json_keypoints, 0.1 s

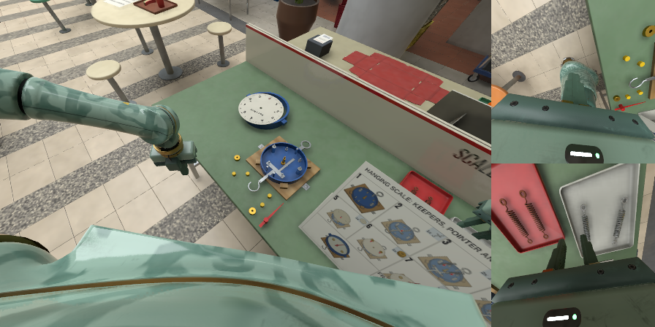R 324 -607 92, 1 0 -100, -70 -71 -1, 28. L 359 250 132, 0 0 -100, 26 -97 0, 0. Base. Head 9 58. Camera 110 11 634, 52 9 -85, 16 -99 0
{"right": {"points": [322.3, -607.0, 212.3, 340.5, -590.2, 92.4, 306.8, -624.4, 92.1]}, "left": {"points": [359.9, 250.3, 251.6, 362.1, 240.6, 131.6, 356.9, 259.9, 131.6]}, "base": [0.0, 0.0, 0.000], "head": [0.163, 1.014]}

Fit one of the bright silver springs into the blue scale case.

{"right": {"points": [296.9, -622.1, 205.7, 315.2, -604.8, 85.9, 280.8, -638.2, 85.4]}, "left": {"points": [360.1, 250.4, 251.5, 362.3, 240.7, 131.5, 357.0, 260.0, 131.5]}, "base": [-0.1, -0.3, 0.000], "head": [0.164, 1.013]}
